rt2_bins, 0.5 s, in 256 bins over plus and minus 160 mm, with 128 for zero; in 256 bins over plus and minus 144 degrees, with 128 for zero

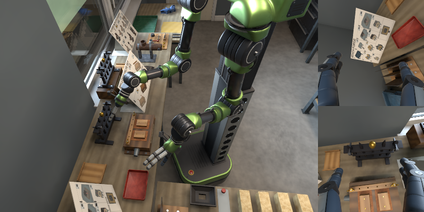R 611 -88 268, 51 -24 -83, -43 -90 0, 126, tips 0 -75 145, 12 74 147, -12 74 147. L 468 359 338, 78 28 -55, -49 -26 -83, 126, tips 0 75 146, 12 -74 147, -12 -74 147. Base. Camera 514 754 1214, -14 -63 -77, -96 28 -6

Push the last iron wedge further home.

1 128 128 128 128 128 128 0 128 128 128 128 128 128 128 128 128 128 128 128 128 128 128 0 128 128 128 128 128 128 128 128 128 128 128 128
